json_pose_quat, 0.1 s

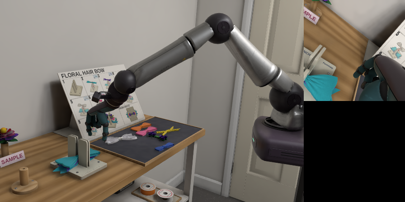R 691 209 87, 0 0 -100, 93 -37 0, 37, tips 15 11 124, 15 83 126, 6 44 74, -10 41 65, -22 39 59. Base. Camera 246 1156 489, 25 -94 -25, -96 -27 5
{"arm": {"position": [0.691, 0.209, 0.087], "rotation": [0.001, -0.826, -0.563, -0.002], "gripper": 0.037, "thumb": [0.015, 0.011, 0.124], "index": [0.015, 0.083, 0.126], "middle": [0.006, 0.044, 0.074], "ring": [-0.010, 0.041, 0.065], "little": [-0.022, 0.039, 0.059]}, "base": [0.000, 0.000, 0.000]}

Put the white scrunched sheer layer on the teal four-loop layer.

{"arm": {"position": [0.676, 0.141, 0.081], "rotation": [0.000, -0.857, -0.516, -0.001], "gripper": 0.038, "little": [-0.021, 0.039, 0.059]}}
